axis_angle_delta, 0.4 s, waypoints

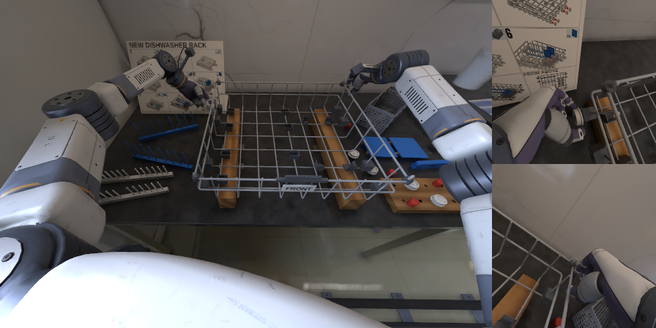R 841 -183 168, 30 9 -95, 92 25 31, 5, tips 15 32 124, 15 61 125, 6 43 74, -10 40 66, -22 39 60. L 695 343 90, -22 -72 -66, -84 -20 50, 27, tips 14 -18 124, 15 -75 126, 7 -44 66, -10 -42 58, -22 -41 52. Base. Camera 122 21 512, 59 17 -79, 28 -96 0

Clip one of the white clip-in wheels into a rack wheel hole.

right position: 0.0 0.0 0.0; rotation: -0.19 0.26 -0.95 0.9; gripper: 0.5; thumb: 0.0 0.0 0.0; index: 0.0 0.0 0.0; ring: 0.0 0.0 0.0; little: 0.0 0.0 0.0
left position: -0.1 0.5 0.0; rotation: -0.34 -0.03 0.94 0.3; gripper: 2.7; thumb: 0.0 0.1 0.0; index: 0.0 -0.2 0.0; middle: -0.1 0.1 0.7; ring: 0.0 0.0 0.6; little: 0.1 0.2 0.6
base: 0.0 0.0 0.0
